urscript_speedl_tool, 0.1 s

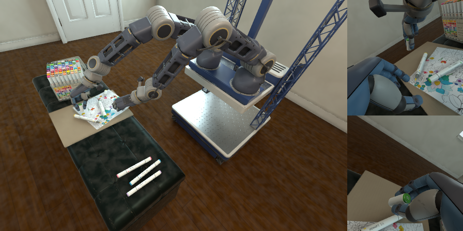R -379 609 559, 2 96 -28, -93 -9 -37, 3, tips 12 29 105, 20 50 106, 5 40 102, -8 36 47. L -204 608 582, -36 88 32, 85 17 50, 19, tips 13 -17 104, 13 -62 106, 6 -36 62, -9 -34 55. Camera 717, 7 74 67, 99 -10 0

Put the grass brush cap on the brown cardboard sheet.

speedl(in_tool([0.081, 0.012, 0.116, 0.16, -0.60, -0.11]), a=5) # right
rq_move(255) # right
set_thumb([0.000, 0.000, 0.000]) # right
set_index([0.000, 0.000, 0.000]) # right
set_middle([0.000, -0.017, -0.004]) # right
set_ring([0.000, 0.000, 0.000]) # right
speedl(in_tool([-0.120, 0.090, -0.171, 0.21, 0.08, 0.13]), a=5) # left
rq_move(194) # left
set_thumb([0.000, 0.000, 0.000]) # left
set_index([0.000, 0.000, 0.000]) # left
set_middle([0.000, 0.000, 0.000]) # left
set_ring([0.000, 0.000, 0.000]) # left
